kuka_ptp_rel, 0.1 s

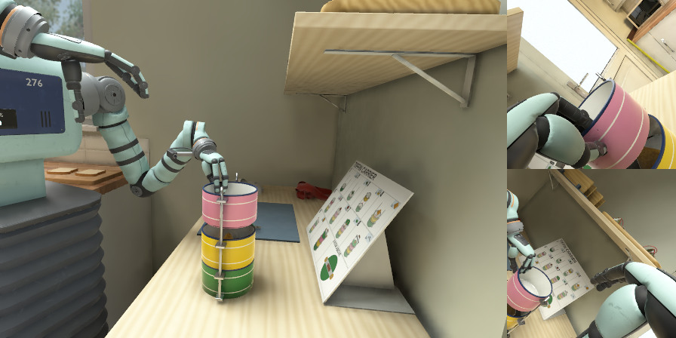R joints 66 56 -38 136 81 -75 66, 382 -27 1267, 27 32 -91, 58 70 42, 81, tips 13 -10 103, 20 89 104, 5 90 105. L joints 5 20 9 131 69 -88 12, 425 230 1077, 37 -19 -91, -79 44 -42, 0, tips 12 -32 104, 20 -42 105, 4 -43 106. Torso joints 376. Base. Camera 768 -348 1259, -39 90 -19, 91 41 4

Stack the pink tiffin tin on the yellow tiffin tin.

L: PTP_REL {A1 -0.58, A2 -0.40, A3 -0.17, A4 -0.47, A5 -0.49, A6 0.98, A7 -1.21}
